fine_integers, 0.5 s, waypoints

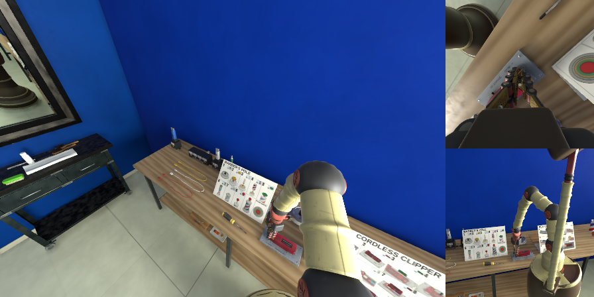R 443 -172 67, -1 0 -100, 100 1 -1, 7. Base. Camera 63 176 1014, 80 -13 -59, -16 -99 0
44289,-17166,6658,-22108,-22257,94,728,0,0,0

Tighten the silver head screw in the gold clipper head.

44714,-17297,6509,-28824,-12315,85,21,6,9,0
